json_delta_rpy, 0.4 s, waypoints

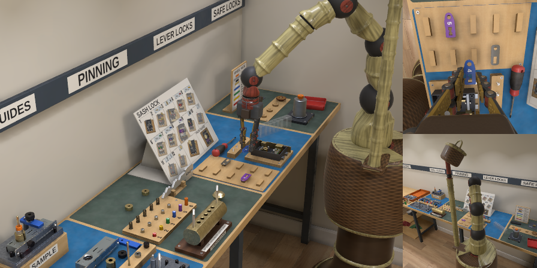R 439 299 92, 1 2 -100, 100 1 1, 25. Base. Camera -405 2231 1137, 43 -79 -43, -88 -48 0

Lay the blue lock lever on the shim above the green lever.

{"arm": {"position": {"x": -67.7, "y": -99.3, "z": 11.2}, "rotation": {"roll": -0.5, "pitch": 0.5, "yaw": -0.1}, "grip": 0.13}, "base": {"forward": 0.0, "left": -0.1, "turn_left": 0.0}}
